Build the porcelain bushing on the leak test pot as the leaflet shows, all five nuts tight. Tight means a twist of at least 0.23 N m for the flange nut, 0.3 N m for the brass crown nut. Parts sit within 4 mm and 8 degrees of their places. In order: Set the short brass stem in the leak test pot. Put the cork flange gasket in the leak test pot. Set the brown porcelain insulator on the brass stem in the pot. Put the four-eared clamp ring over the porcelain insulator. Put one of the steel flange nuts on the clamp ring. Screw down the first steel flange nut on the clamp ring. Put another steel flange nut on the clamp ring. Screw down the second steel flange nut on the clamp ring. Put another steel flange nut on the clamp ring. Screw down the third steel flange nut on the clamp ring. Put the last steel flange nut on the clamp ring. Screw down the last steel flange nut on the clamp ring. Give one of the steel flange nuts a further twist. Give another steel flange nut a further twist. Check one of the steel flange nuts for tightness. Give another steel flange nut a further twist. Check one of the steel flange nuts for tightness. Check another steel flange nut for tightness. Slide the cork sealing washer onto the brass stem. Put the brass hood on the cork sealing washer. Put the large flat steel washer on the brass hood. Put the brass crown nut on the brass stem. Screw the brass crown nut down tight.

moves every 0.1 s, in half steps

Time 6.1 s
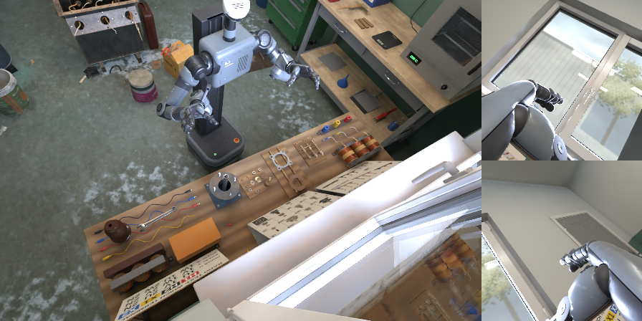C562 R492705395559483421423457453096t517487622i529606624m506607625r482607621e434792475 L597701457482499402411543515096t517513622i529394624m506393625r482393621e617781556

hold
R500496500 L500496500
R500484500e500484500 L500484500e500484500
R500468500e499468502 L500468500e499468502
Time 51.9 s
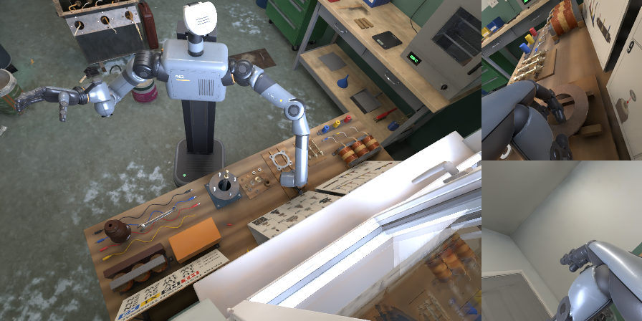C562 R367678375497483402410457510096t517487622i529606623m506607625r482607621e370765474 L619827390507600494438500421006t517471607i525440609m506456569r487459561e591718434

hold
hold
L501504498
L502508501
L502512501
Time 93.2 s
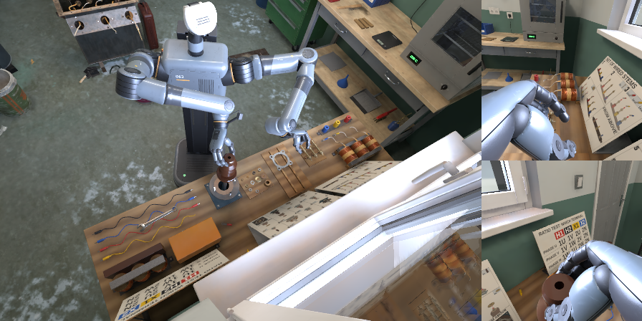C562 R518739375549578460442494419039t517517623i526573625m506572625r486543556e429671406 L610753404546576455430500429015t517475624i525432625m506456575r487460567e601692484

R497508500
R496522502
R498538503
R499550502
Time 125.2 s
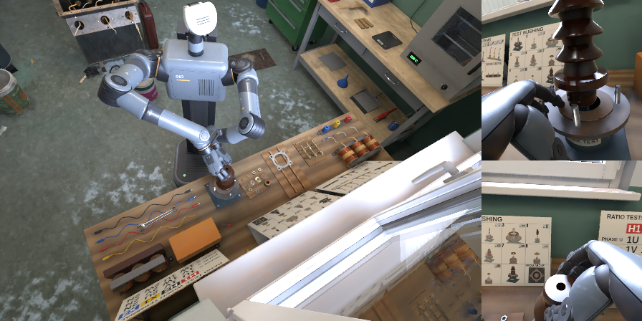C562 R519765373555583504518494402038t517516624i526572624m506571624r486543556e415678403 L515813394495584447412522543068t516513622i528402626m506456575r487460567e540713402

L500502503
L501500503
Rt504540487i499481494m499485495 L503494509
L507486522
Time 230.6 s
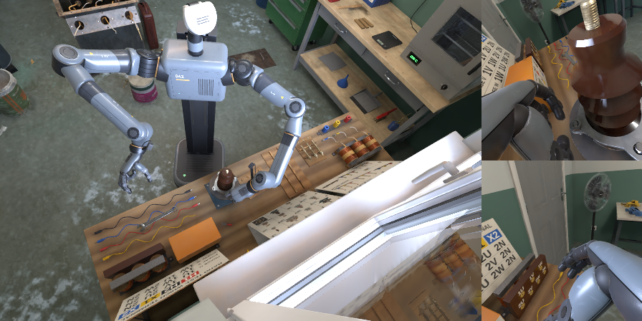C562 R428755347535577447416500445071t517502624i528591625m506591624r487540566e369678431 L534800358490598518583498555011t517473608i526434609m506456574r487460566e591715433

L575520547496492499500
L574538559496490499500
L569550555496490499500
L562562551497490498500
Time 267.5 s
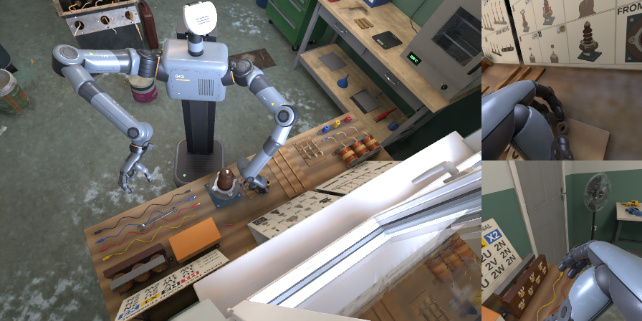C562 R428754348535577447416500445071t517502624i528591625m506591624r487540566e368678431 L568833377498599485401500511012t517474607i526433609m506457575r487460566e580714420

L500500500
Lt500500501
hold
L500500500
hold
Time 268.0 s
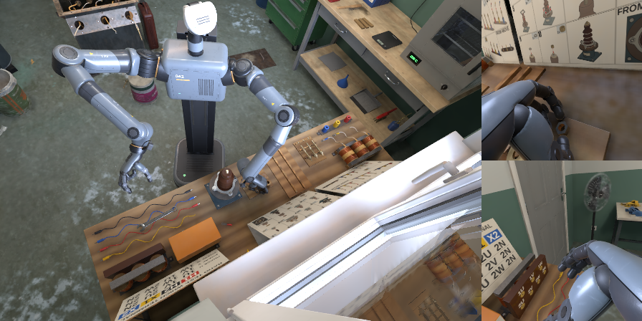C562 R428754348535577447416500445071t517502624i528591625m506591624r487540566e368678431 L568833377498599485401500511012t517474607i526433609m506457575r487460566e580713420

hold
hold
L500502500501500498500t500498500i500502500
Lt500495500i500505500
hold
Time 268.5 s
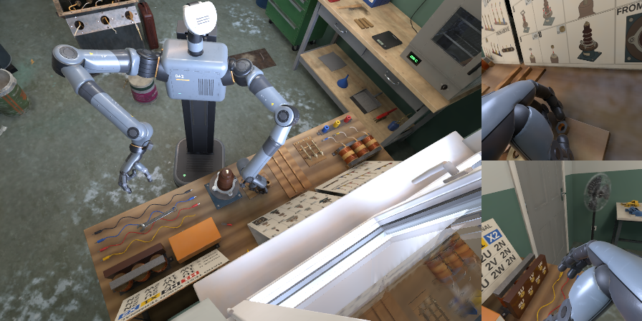C562 R428754348535577447416500445071t517502624i528591625m506591624r487540566e368678431 L568833377498599486401500511008t517471607i525436609m506457575r487460566e580714420

Li500505500
Li500505500
Lt500501500i500502500
Li500501499m500500499
Lt501498499i500502498m500500497r500500498
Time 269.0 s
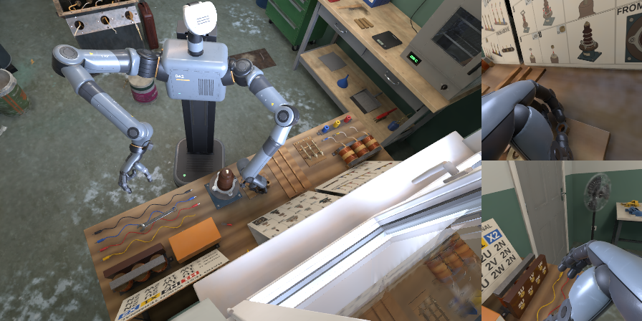C562 R428754348535577447416500445071t517502624i528591625m506591624r487540566e368678431 L568833377499599486401500511006t517470607i525440609m506457575r487460566e580714420

Lt501496498i500504497r500500497
Li500504498m500500497
Lt500495499i499505499m500500497r500500497
Lm500500497r500500497
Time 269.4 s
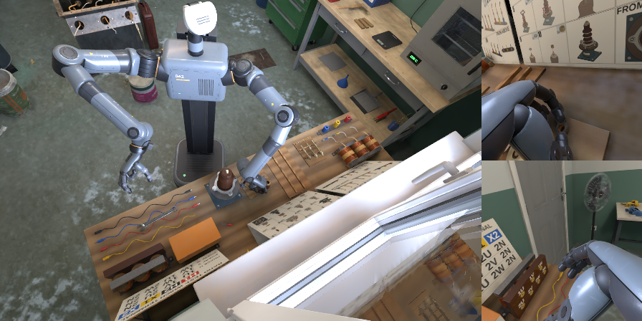C562 R428754348535577447416500445071t517502624i528591625m506591624r487540566e368678431 L568833377499599486401500511004t517469607i525441608m506456571r487460563e579714420

Lt500495499m500500497
L500500500t501494498i500506497m500500497r500500497
L500494500m500500497
L500482500
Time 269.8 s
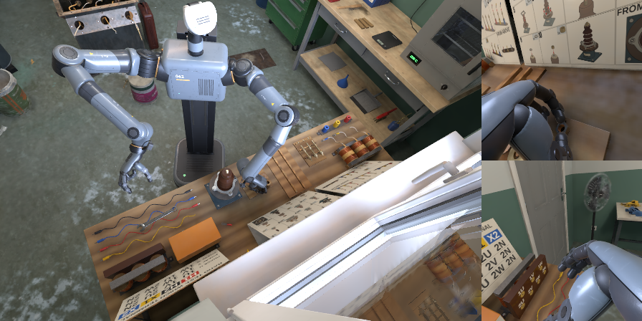C562 R428755347535577447416500445071t517502624i528591625m506591624r487540566e368678431 L568832377499599486401500511004t517469607i525441609m506456567r487460559e580713420

L500466500t501496499i500505498m500500497r500499498
L499452502500502500500t501498500i500503499m500499498
L494434513500512500500m500499500r500498500
L487418522500524500500r500499501
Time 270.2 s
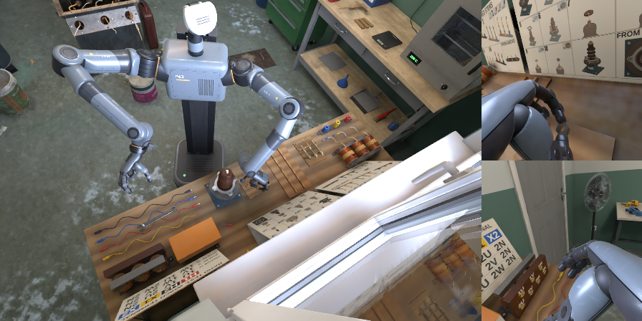C562 R428755347535577447416500445071t517502624i528591625m506591624r487540566e368678431 L567820379498599486402500518005t517470607i525441609m506456565r487458558e583705423

L481414531500532500500t500497499m500500502
L474420533500536500500t500496498i500504498m500500501
L463432528500536500500t500495498m500500499
L450446519500538500500i500505497r500500499
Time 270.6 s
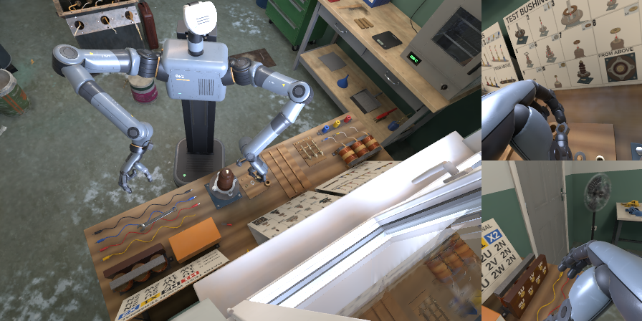C562 R428754348535577447416500445071t517502624i528591625m506591624r487540566e368678431 L560804385494599487410500543005t517469607i525441609m506455566r487458559e590693434

L434460508500538500500t501494498i500506497m500500498r500499498e495472504
L422470500500538500500
L416482495500536500500m500500499
L418492492500532500500
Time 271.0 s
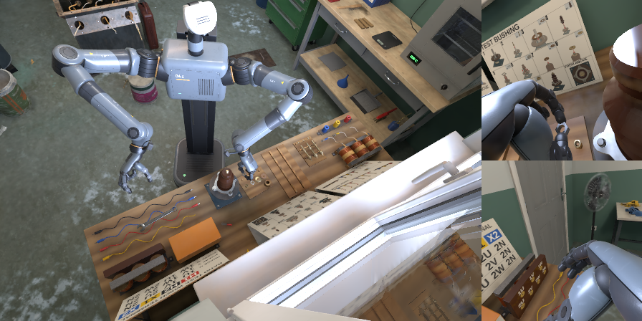C562 R428755348535577447416500445071t517502624i528591625m506591624r487540566e368678431 L543798385491599489425501566005t517469607i525441609m506455564r486457557e587689432

L438508491502520501500
L465522490
L486518493
hold
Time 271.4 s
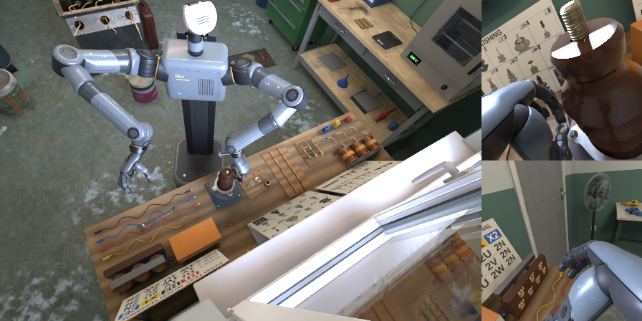C562 R428755347535577447416500445071t517502624i528591625m506591624r487540566e368678431 L536801383490599490429500571005t517469607i525441609m506455564r486457557e582691425

hold
hold
hold
hold
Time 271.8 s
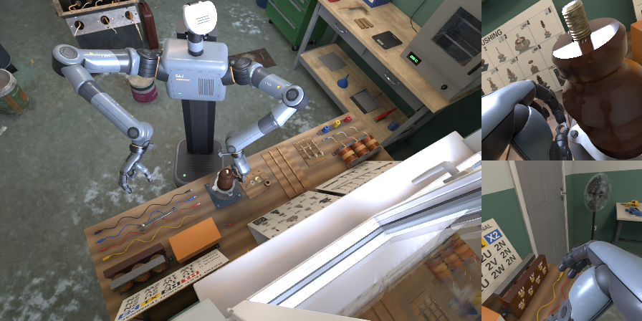C562 R428754348535577447416500445071t517502624i528591625m506591624r487540566e368678431 L536801383490599490429500571005t517469607i525441609m506455564r486457557e582691425

L498502499
L496506499499500502500
L494508498499500504500
L492506497
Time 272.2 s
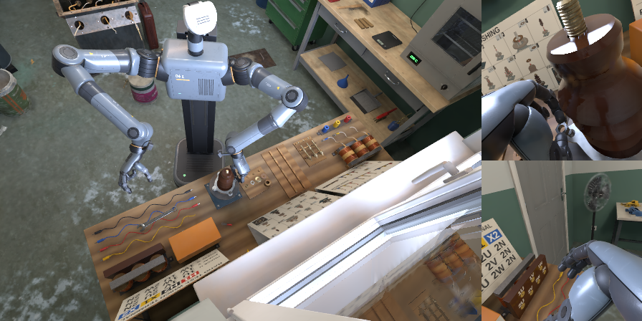C562 R428754348535577447416500445071t517502624i528591625m506591624r487540566e368678431 L535802383488599490429499570005t517469607i525441609m506455564r486457557e582692425

L494506498500500503500
L497510498
L498512499499502502500
L498510499
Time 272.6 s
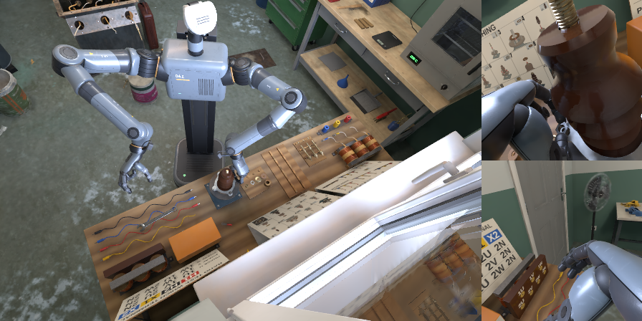C562 R428754348535577447416500445071t517502624i528591625m506591624r487540566e368678431 L534805383487599490430498571005t517469607i525441609m506455564r486457557e582693424

L499510502
L500500500
hold
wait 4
L500500500500502500500t502495499m500499499
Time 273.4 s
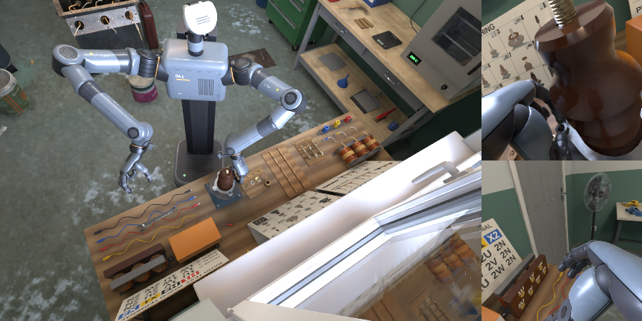C562 R428754348535577447416500445071t517502624i528591625m506591624r487540566e368678431 L534805383486599490430498571004t517469607i525441609m506455564r486457557e581694423

L500500500500508500500t502497500i500504498
L500502500500520500500t502498500i500503498m500500501r500501501
L501502498500528500500t501498499m500501503r500501502
L500502500500532500500
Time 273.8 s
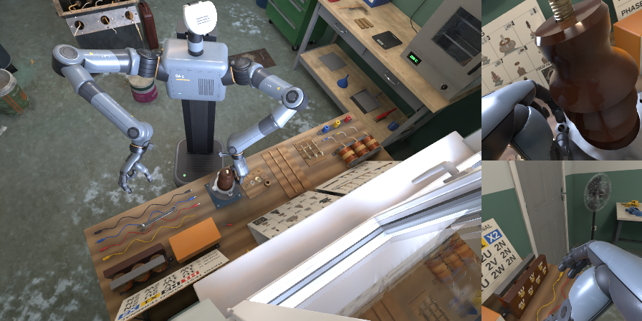C562 R428754348535577447416500445071t517502624i528591625m506591624r487540566e368678431 L534805382485599491440498580005t518470607i525441609m506455565r487458558e583692426

L500500500500530500500m500501502r500501502
L500498500500518500500
L500496500m500500501
hold
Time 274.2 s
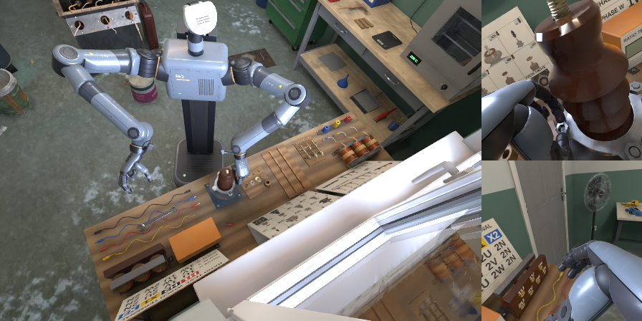C562 R428755347535577447416500445071t517502624i528591625m506591624r487540566e368678431 L534805382484599494452498587005t518470607i525441609m506456567r487459560e585691428

hold
Li500503499
Lt500499500i500501500
Lt500501500i500499500
Lt500502500i500498500
Lt500502500i500498500
Lt500503500i500497500
Li500496500m500500501r500500501
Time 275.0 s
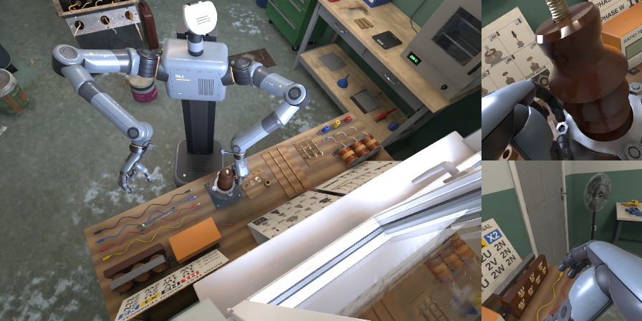C562 R428754348535577447416500445071t517502624i528591625m506591624r487540566e368678431 L534804382484599493451498587010t518473607i525437609m506456567r487459560e585691428

Lt500501500m500501504r500501504
Li500498500m500500505r500501505
L500498500499496502500m500500505r500501505
L502496501498492503500m500500504
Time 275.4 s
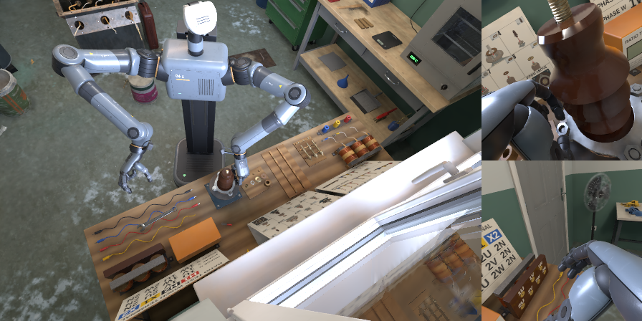C562 R428754348535577447416500445071t517502624i528591625m506591624r487540566e368678431 L534804382484598493450498586011t518473607i526435609m506456573r487460565e585691428

L500496503497492505500r500500502
L501496506497492505500
L507496525
L511498537
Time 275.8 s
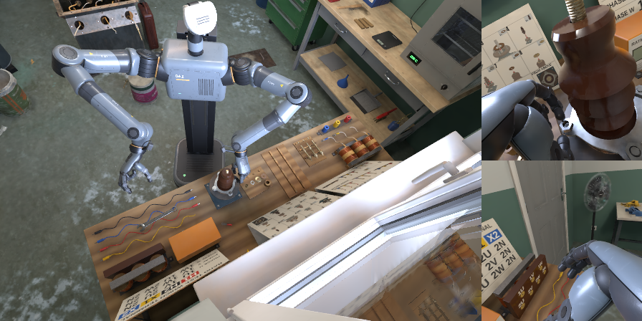C562 R428755347535577447416500445071t517502624i528591625m506591624r487540566e368678431 L535803385482598490446498584012t518473607i526433610m506457575r487460566e587691431

L504500519
L493502495500500500500
L480500484
L472500488
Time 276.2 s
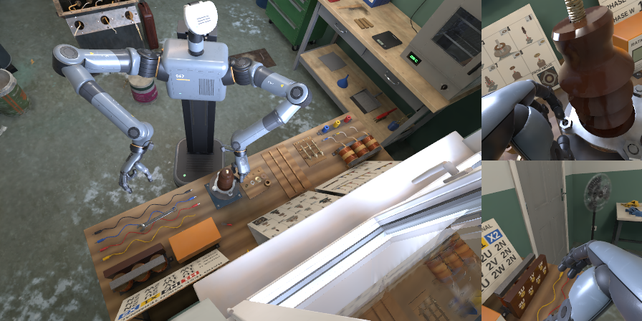C562 R428754348535577447416500445071t517502624i528591625m506591624r487540566e368678431 L534803385481598489445499584012t518473607i526433610m506457575r487460566e587692430

L470500501i500503499
L475502504
L494502477i500505498e486498485
L515502450e490492490
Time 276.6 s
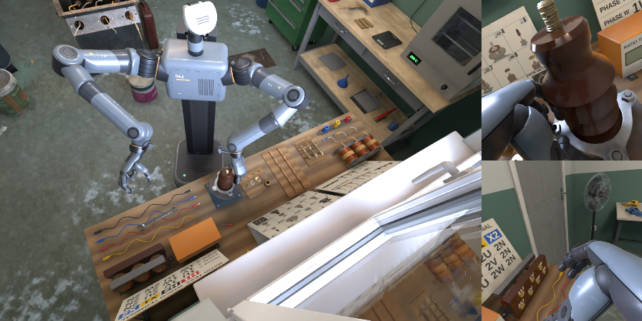C562 R428754348535577447416500445071t517502624i528591625m506591624r487540566e368678431 L531804381482598490446499584011t518473607i526436608m506457575r487460566e584692427

L520500465i500502499
L516500501i500499500
L522500518t499499500i500498501
L530500516t497499500
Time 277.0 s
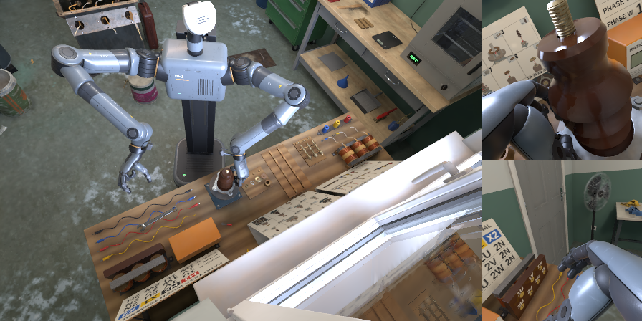C562 R427755347535577447416500445071t517502624i528591625m506591624r487540566e368678431 L534803380481598490446498584012t522475608i526435609m506457575r487460566e585691428

L535502505
R507498500 L538502497t494497498
L515502520
L485502546
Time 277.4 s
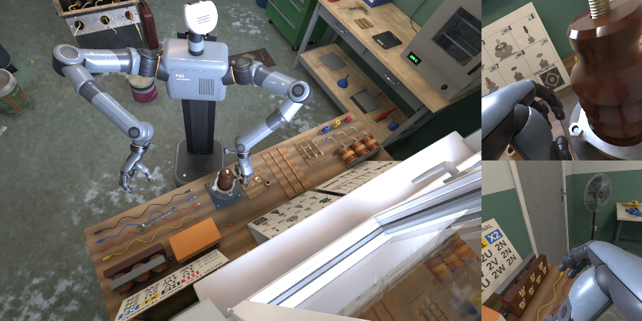C562 R429754347535577447416500445071t517502624i528591625m506591624r487540566e369678431 L538804384481598490446498584011t515473607i526435609m506457575r487460567e588691433

R496502499 L476500532t501500500
L478498500
L479498485t502500501
R498500499 L467500484
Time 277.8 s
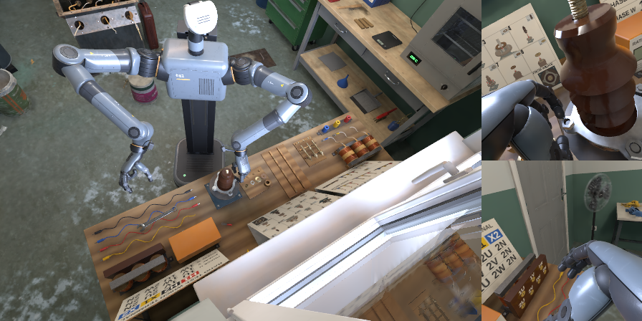C562 R429754348535577447416500445071t517502624i528591625m506591624r487540566e368678431 L534804385482598489445499584012t517473608i526432610m506457575r487460567e587692431

L465502498t501500500i500503499
L471500504i500503499
L493500478i500504499
R502498504 L519500448i500503499e492492494
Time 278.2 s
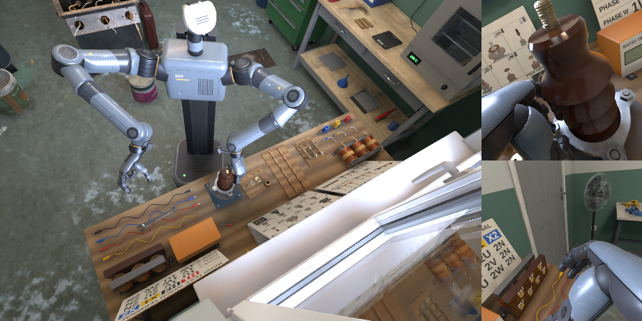C562 R428754348535577447416500445071t517502624i528591625m506591624r487540566e368678431 L531804381482598490446499584011t517473607i526435609m506457575r487460567e584693426

L523498463
L518500503i500499500
L522502518
R502498501 L530502516t497500500
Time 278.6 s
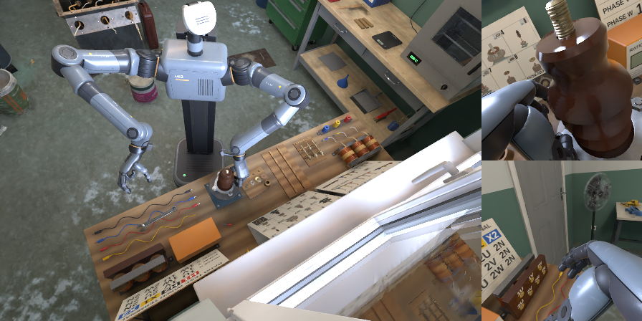C562 R427755347535577447416501445071t517502624i528591625m506591624r487540566e368678432 L534803379481598490446498584012t522474608i526435609m506457575r487460567e585691428

L538502509
L541504504t494498499
L520502524t494496497
L490502546
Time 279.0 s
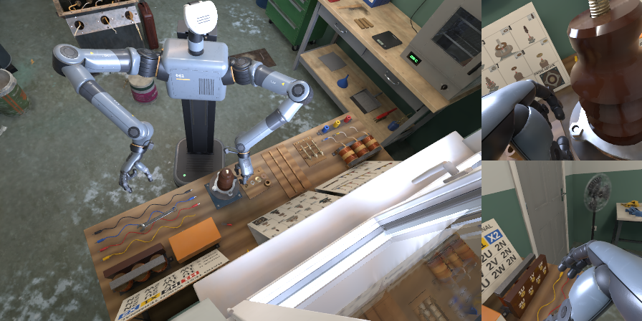C562 R429754348535577447416500445071t517502624i528591625m506591624r487540566e368678431 L539804385481598490446498584011t516473607i526434609m506457575r487460567e588691433

L477502530t500499499
L475500497
R493500503 L476498486t502501501
L471500489
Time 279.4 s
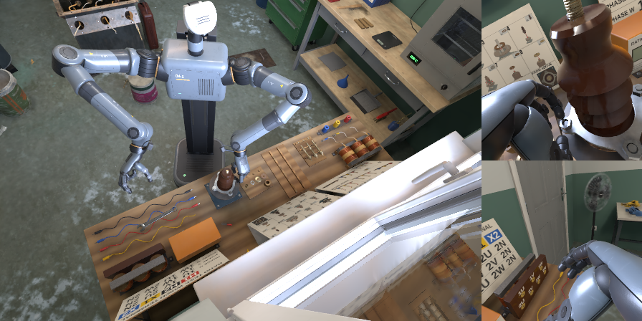C562 R428754348535577447416500445071t517502624i528591625m506591624r487540566e368678431 L534804385482598489445499584012t517473607i526432609m506457575r487460567e587692430

L471500499i500503499
L475500504i500503499
L494502477i499505499
R500498503 L517502448e491490492
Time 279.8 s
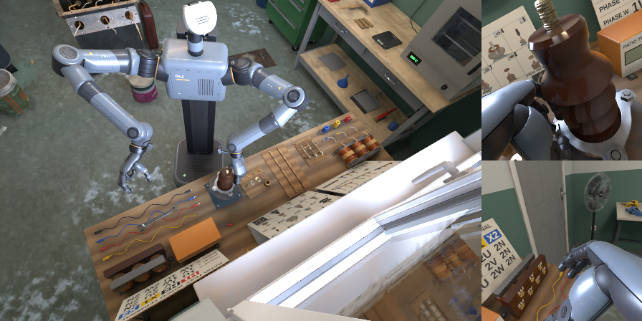C562 R428754348535577447416500445071t517502624i528591625m506591624r487540566e368678431 L531804381482598490446499584011t517474608i526435609m506457575r487460567e584693427

L522500464i500501500e499490502
L518500503i500499500
L522500520
L530502516t498499500
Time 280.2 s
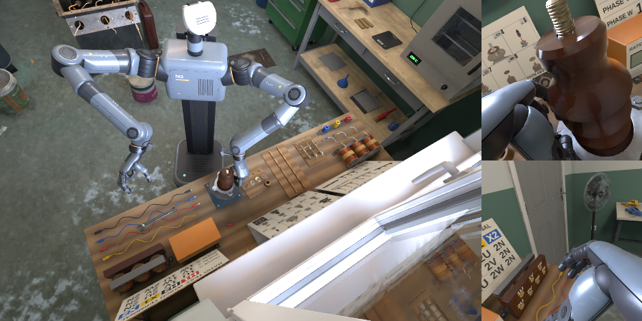C562 R427755348535577447416500445071t517502624i528591625m506591624r487540566e368678432 L534804380481598490446498584013t521475609i526435609m506457575r487460567e585692428

R504498501 L537502506t495498499
L537502499t495497498
L515502520t497496498
L487502547
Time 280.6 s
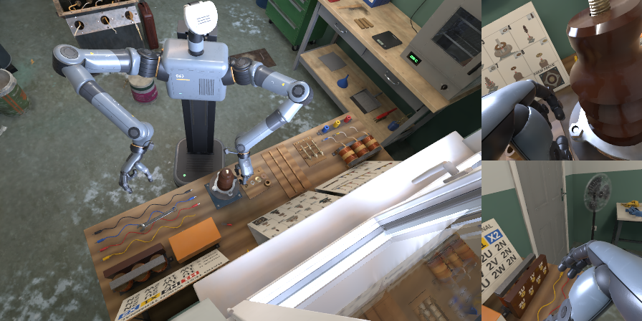C562 R429754347535577447416500445071t517502624i528591625m506591624r487540566e368678431 L539804384481598490446498584010t516472607i526435609m506457575r487460567e588691433

R496502499 L476500532t501500500
L478498500
L477500484
R497500500 L467500484i500501500
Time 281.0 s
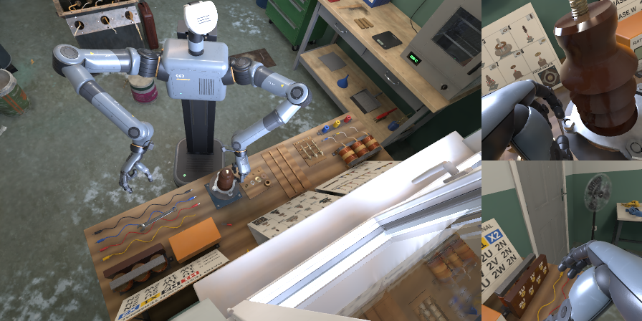C562 R429754348535577447416500445071t517502624i528591625m506591624r487540566e368678431 L534804385482598489445499584012t517473607i526432610m506457575r487460567e587693431

L465500498
L471500507i500503499
L500500500
R503498502 L532500486e510488514
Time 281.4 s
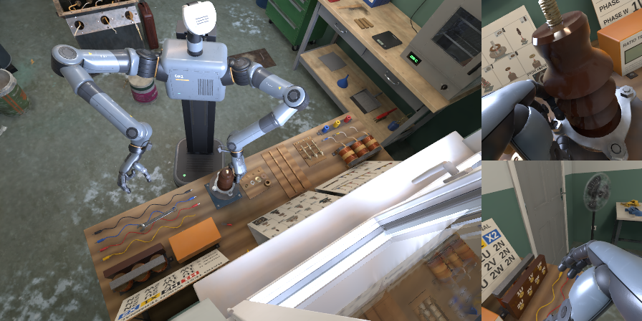C562 R427755348535577447416500445071t517502624i528591625m506591624r487540566e368678432 L531804384482598490446499584011t517473607i526435609m506457575r487460567e585693427

L531500487
L516502494i500499500
R503500499 L503500499i500499500
hold
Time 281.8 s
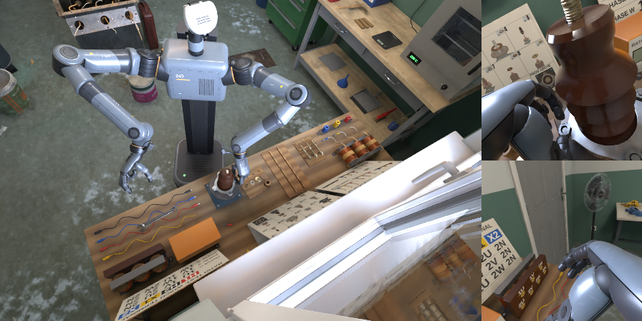C562 R428754347535577447416500445071t517502624i528591625m506591624r487540566e368678431 L535804383481598490446498584011t517473607i526434609m506457575r487460567e586692429

R497500501 L499498504
L505500521
L511502537
L506502519
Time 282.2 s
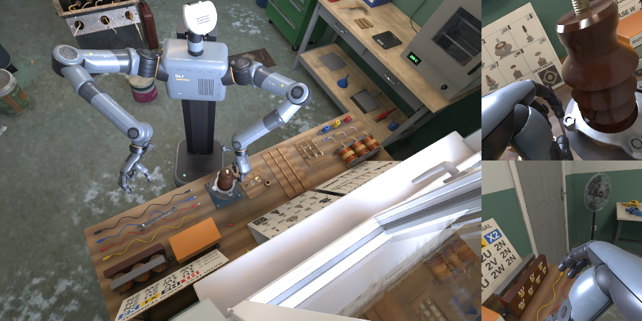C562 R428755347535577447416500445071t517502624i528591625m506591624r487540566e368678431 L536804387482598490446499584013t517473607i526431610m506457575r487460567e588692432

L493502495i500504499
L480500484
L472500488i500504499
L468500500
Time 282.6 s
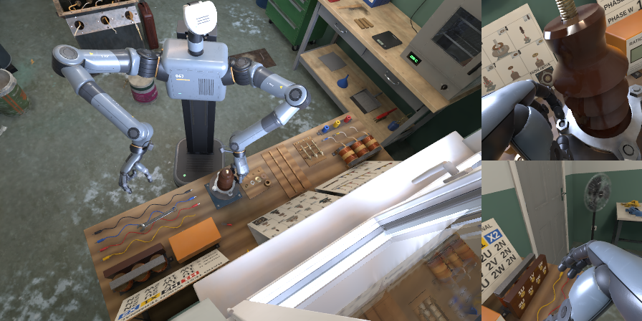C562 R428755347535577447416500445071t517502624i528591625m506591624r487540566e368678431 L533804384482598489445499584012t517473607i526432609m506457575r487460567e586693429

L472500505i500505499
L493502478
L515500447
L521500463i500500501
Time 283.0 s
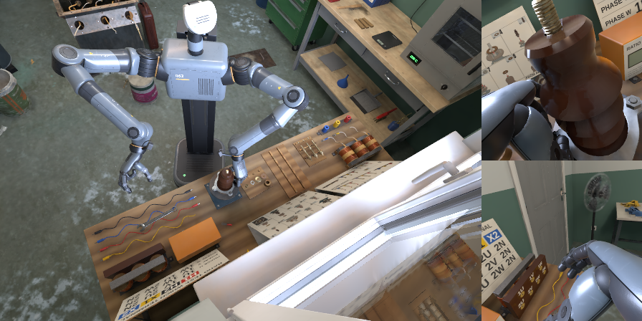C562 R428754348535577447416500445071t517502624i528591625m506591624r487540566e368678431 L532804378482598490446499584010t517473608i525437608m506457575r487460567e584693426

L518500503i500498500
L522500518i500498500
L530502516
L539502507
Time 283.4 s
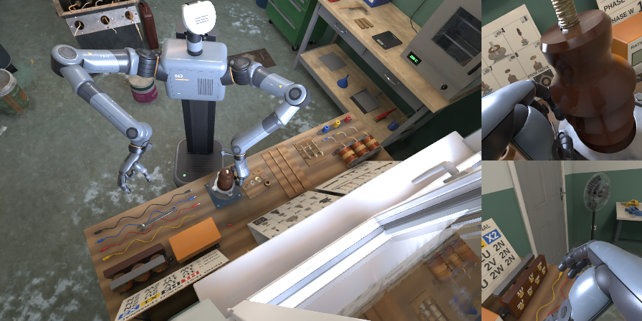C562 R427755348535577447416501445071t517502624i528591625m506591624r487540566e368678431 L535804381481598490446498584013t520475609i526435609m506457575r487460567e586693429

R507498500 L539502500t495497498e509490516
L515502520t496496498e505496511
L485502546
R494502498 L476502532t501500500
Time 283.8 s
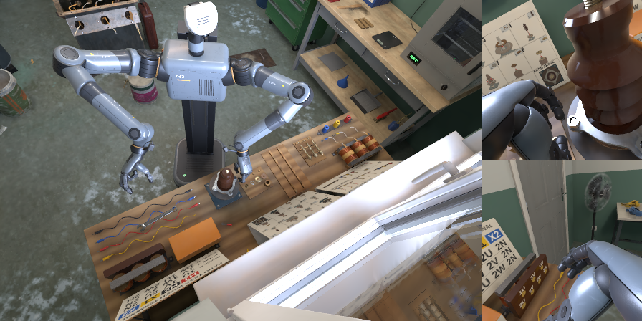C562 R429755347535577447416500445071t517502624i528591625m506591624r487540566e369678431 L537805387481598490446498584010t515472607i526435609m506457575r487460567e589692433

L478498500
R497498505 L477498484
L467498484i500501500
R497502498 L465500498
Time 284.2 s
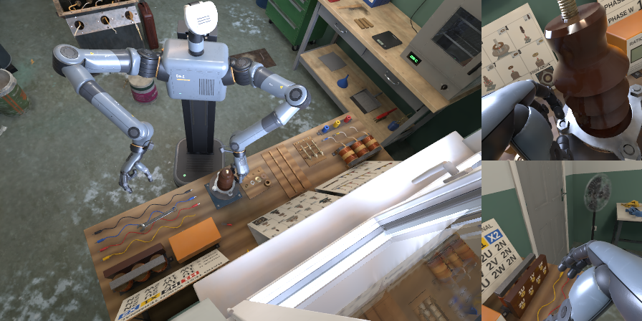C562 R429754348535577447416500445071t517502624i528591625m506591624r487540566e368678431 L533804384482598489445499584012t517473608i526432609m506457575r487460567e586693429

L470500501
L492502477i500504499
R503498502 L518500449
L524500468i500501500
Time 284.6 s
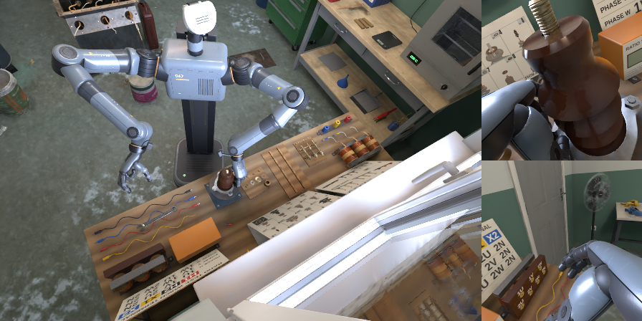C562 R428754348535577446416500445071t517502624i528591625m506591624r487540566e368678432 L532804378482598490446499584011t517473608i526435609m506457575r487460567e584693426

L520500502i500499500
L523502516
L530502516
R503498502 L539502507t495498499
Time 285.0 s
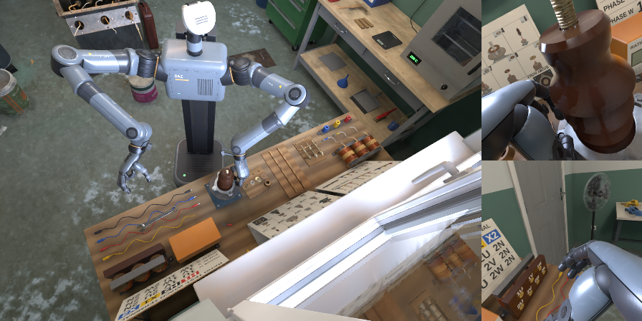C562 R427755348535577447416501445071t517502624i528591625m506591624r487540566e368678432 L535804381481598490446498584014t521476609i526434609m506457575r487460567e586693429

L540502501
L517502521t495496497e506498512
L487504547e502500501
L474502531t501499500
